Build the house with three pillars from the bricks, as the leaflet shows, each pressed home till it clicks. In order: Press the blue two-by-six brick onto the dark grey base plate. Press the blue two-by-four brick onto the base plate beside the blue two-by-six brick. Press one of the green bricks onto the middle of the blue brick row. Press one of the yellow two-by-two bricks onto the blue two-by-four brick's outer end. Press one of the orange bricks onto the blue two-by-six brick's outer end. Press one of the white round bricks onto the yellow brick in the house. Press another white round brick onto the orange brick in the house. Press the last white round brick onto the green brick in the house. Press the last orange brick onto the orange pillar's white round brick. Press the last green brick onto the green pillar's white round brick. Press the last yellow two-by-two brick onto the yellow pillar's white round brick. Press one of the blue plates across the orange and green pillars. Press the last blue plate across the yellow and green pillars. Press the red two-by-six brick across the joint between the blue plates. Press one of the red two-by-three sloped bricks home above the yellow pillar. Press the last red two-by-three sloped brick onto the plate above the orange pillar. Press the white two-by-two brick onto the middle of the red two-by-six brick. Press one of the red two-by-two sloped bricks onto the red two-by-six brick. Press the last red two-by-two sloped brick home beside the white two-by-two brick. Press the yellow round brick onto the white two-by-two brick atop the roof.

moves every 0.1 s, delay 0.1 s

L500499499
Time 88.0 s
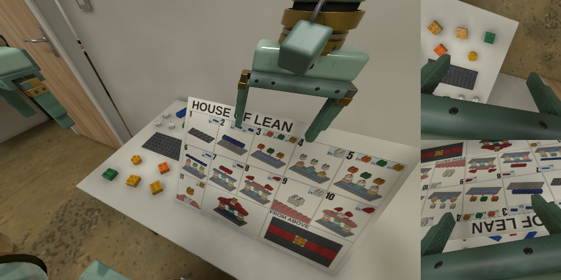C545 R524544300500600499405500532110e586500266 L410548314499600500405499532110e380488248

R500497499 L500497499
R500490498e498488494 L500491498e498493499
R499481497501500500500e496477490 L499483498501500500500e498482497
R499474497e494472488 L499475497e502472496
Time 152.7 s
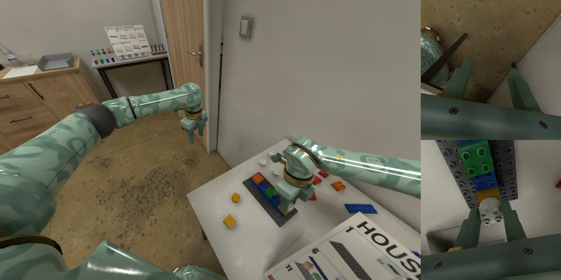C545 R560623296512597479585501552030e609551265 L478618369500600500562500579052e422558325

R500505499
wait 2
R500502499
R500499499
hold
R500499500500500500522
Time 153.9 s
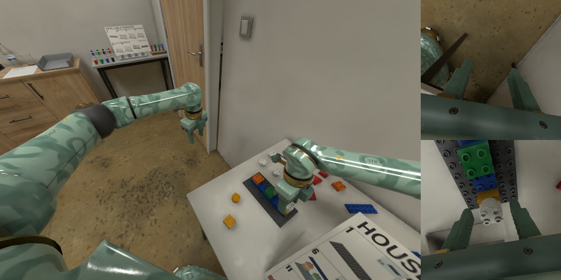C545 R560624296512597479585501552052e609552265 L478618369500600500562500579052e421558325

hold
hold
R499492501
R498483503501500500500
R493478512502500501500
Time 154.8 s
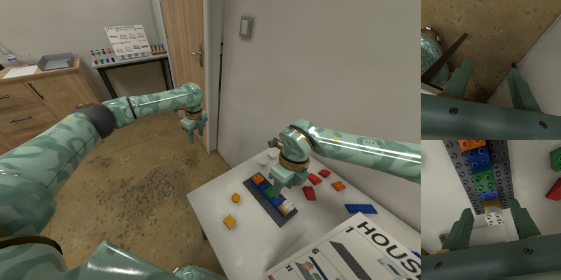C545 R554616310508599485587501550052e603548271 L478618369500600500562500579052e422558325

R500512545507502503500
R514513541508502504500
R524513536508502503500
R528514531507502503500
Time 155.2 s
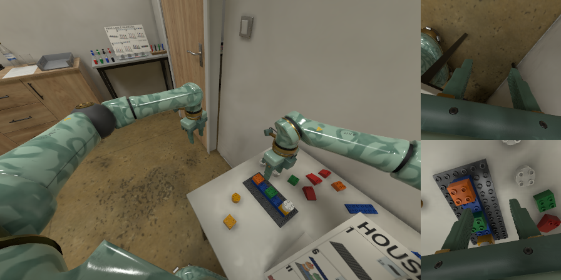C545 R556620325503600493588501548052e599551274 L478618369500600500562500579052e422558325

R525516524505501502500
R518516516504501501500
R510515508
R505509503502500500500
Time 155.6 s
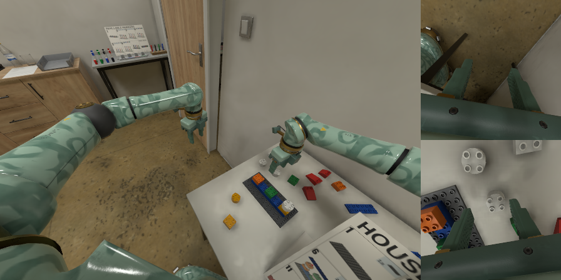C545 R565627335500600499589501546052e598556273 L478618369500600500562500579052e421558325

R502504501
hold
hold
R501510497501501500500
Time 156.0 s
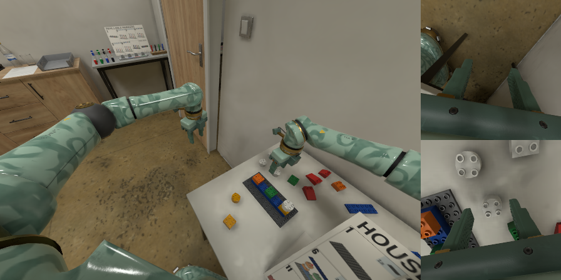C545 R566629335500600500589500546052e598557273 L478618369500600500562500579052e422558325

R502519496
R502517497500501500500
R501509499
hold
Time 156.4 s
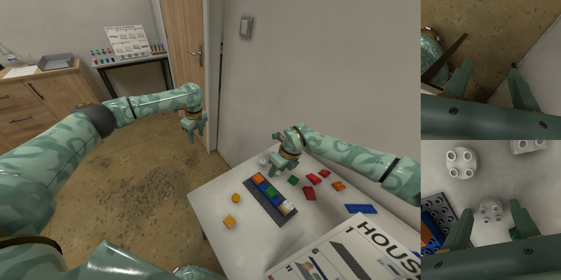C545 R566635334500600500589500545052e598560272 L478618369500600500562500579052e421558325

hold
R500500499500500500460
R500500499500500500460
R499499500500500500460
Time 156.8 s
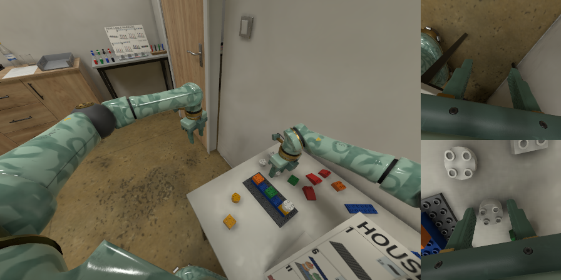C545 R567636334500600500589500545032e598561272 L478618369500600500562500579052e422558325

R499499500500500500490
R500499500500500500490
R500500499500500500490
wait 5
R499490499
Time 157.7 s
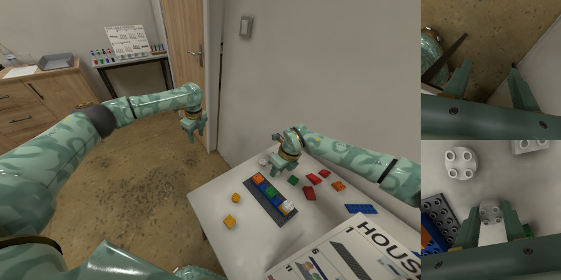C545 R566636334500600500589500545031e598561272 L478618369500600500562500579052e422558325

R497481498
R491473495500499500500
R482469492500497500500
R472471487499496500500
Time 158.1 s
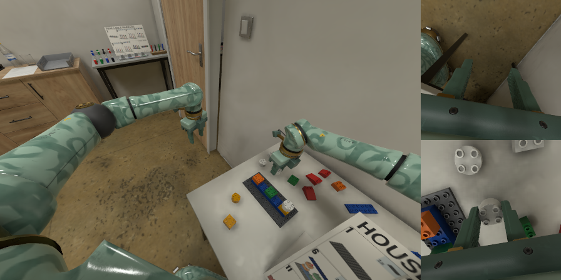C545 R564627333500600500589500546031e600555272 L478618369500600500562500579052e421558325

R464476483499496501500
R463483482499497501500
R465490483499497501500e492501506
R475500487
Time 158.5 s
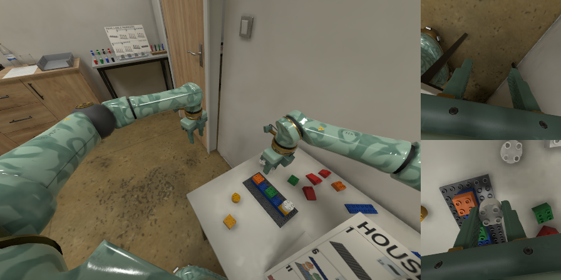C545 R549618326500600500586500551031e598552275 L478618369500600500562500579052e422558325

R484508492500498500500
R492506496
hold
hold
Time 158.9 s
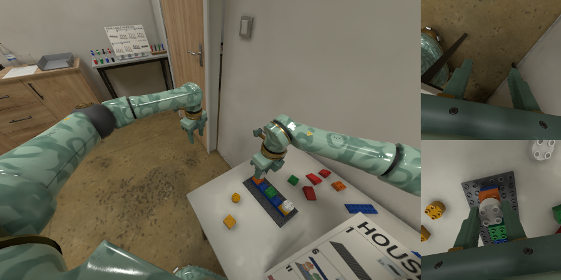C545 R543620323500600499585501553031e596554275 L478618369500600500562500579052e421558325

hold
R501505499500501500500
R501509498501501500500
R501508498
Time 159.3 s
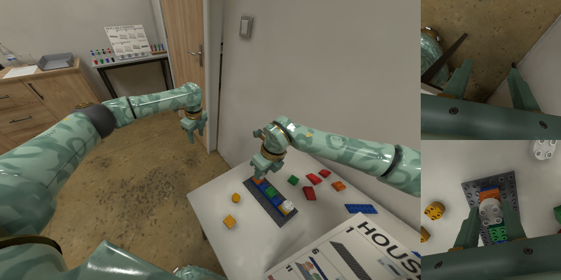C545 R544621323499600499585501552031e596555275 L478618369500600500562500579052e422558325

R500504499
R500503500
R500503500
R500502499
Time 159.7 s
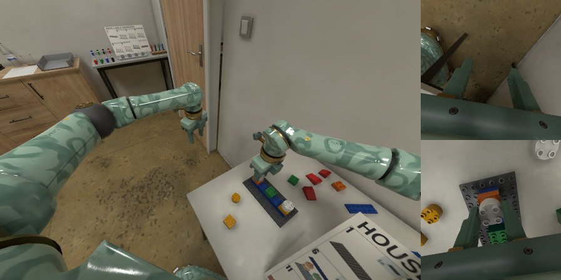C545 R544624323500600500585500552031e597556275 L478618369500600500562500579052e422558325

R500503499
R500506499
R500509499
hold
hold
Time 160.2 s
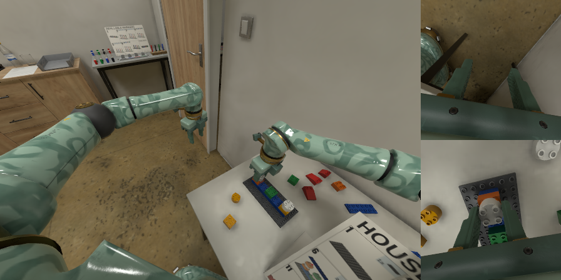C545 R544625323500600501585500552031e596557275 L478618369500600500562500579052e422558325

R500503499
R500499499
hold
R500499499500500500521
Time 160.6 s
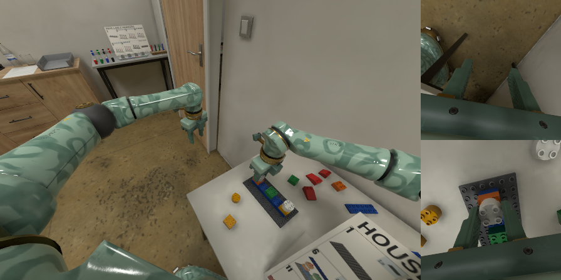C545 R544624323500600500585500552031e596557275 L478618369500600500562500579052e422558325

R500499499500500500500
hold
hold
hold
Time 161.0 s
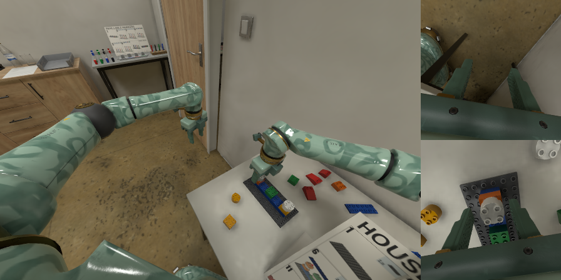C545 R544624323500600500586500552052e596557275 L478618369500600500562500579052e421558325

hold
Re499494502
Re499482504
R500499500e497473506
Re495470507
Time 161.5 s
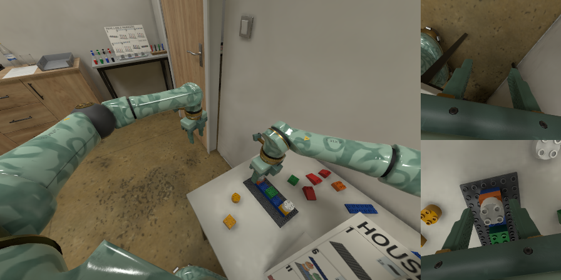C545 R544625323500600500585500552052e596550276 L478618369500600500562500579052e422558325

Re493470507
Re491470506
Re491474505
hold
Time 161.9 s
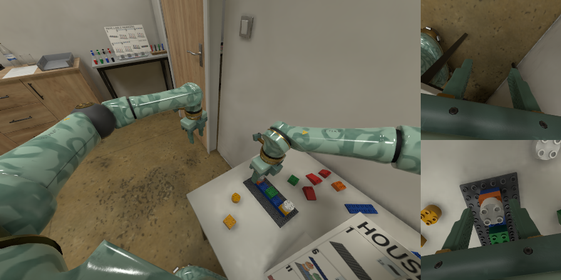C545 R544625323500600500586500552052e593541279 L478618369500600500562500579052e421558325

hold
R501499500
hold
hold
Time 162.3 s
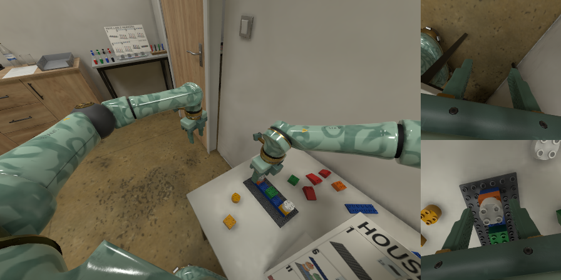C545 R544624323500600500586500552052e592537279 L478618369500600500562500579052e421558325

R499494500
R499486501500501500500
R496480508500503500500
R491478518500505500500
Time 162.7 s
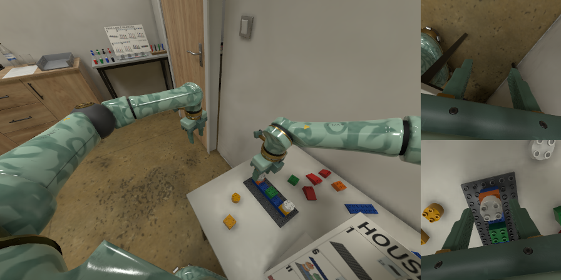C545 R544620324500600500586500551052e592536279 L478618369500600500562500579052e421558325

R488487530500508500500
R489501539500510500500
R501511539500511500500
R520515533501512499500
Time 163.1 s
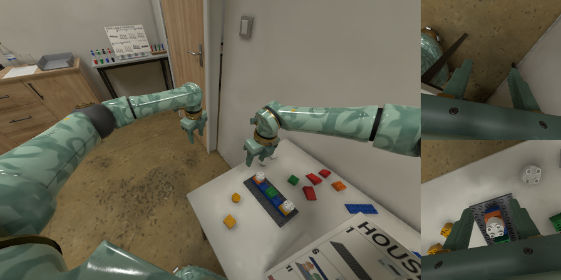C545 R539617337499600499592501540052e583536283 L478618369500600500562500579052e422558325

R532516525501511499500
R534516516501509500500
R527517509501507500500
R517518505501505499500
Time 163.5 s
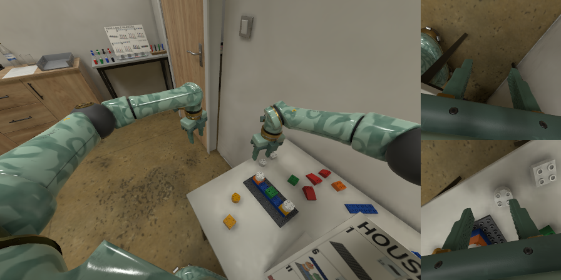C545 R551624347499600499597501526052e579543285 L478618369500600500562500579052e421558325

R508513502501503499500
hold
hold
R500499499500500500500
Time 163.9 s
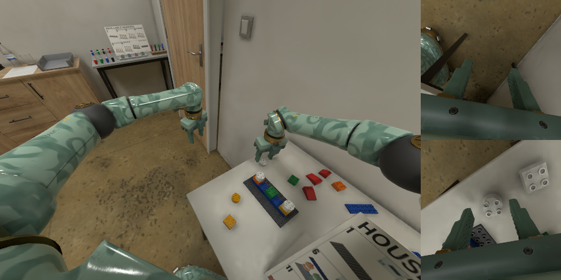C545 R554629348500600500598500522052e579547285 L478618369500600500562500579052e421558325

hold
R500500500
R501507499
R501518497500499500500
R501519497
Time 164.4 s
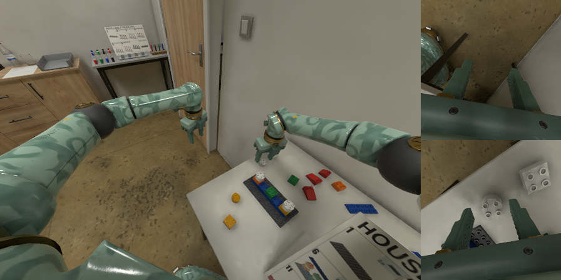C545 R555631348500600500598500522052e579548285 L478618369500600500562500579052e421558325

R501512498
R500505499
hold
hold
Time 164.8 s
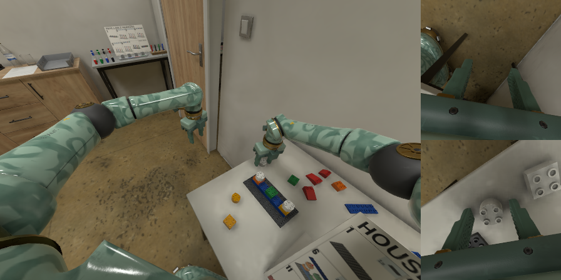C545 R555636347500600500597500523052e578552285 L478618369500600500562500579052e421558325

R500499500500500500460
R500499500500500500460
R500499499500500500468
hold
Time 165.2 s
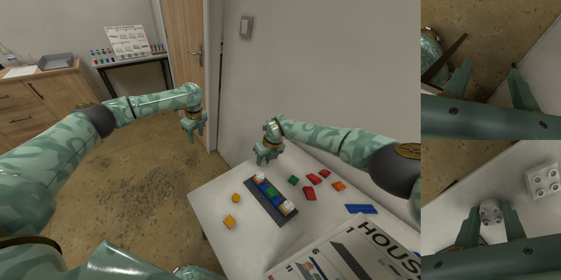C545 R555636347500600500597500523031e578552285 L478618369500600500562500579052e421558325

hold
R500500500
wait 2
R500498499
R500490499
R500480498500499500500
